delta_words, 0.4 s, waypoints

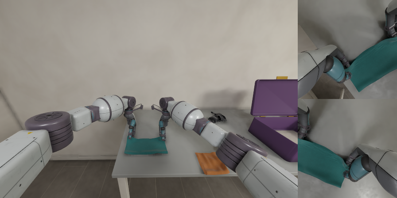R 98 559 578, -5 64 -77, 3 77 64, 13, tips 22 40 154, 30 75 155, 6 71 153. L -130 558 591, -4 63 -77, -4 -77 -63, 15, tips 22 -40 153, 30 -77 154, 6 -73 153. Base. Head 0 24. Camera 1392, 0 41 91, 100 0 0

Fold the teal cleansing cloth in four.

R right 1 near 2 tipaway 0 open 11t500498500i500503500m499517504 L up 1 near 1 tipaway 1 open 9t500503500i500497500m500487502 B500500500
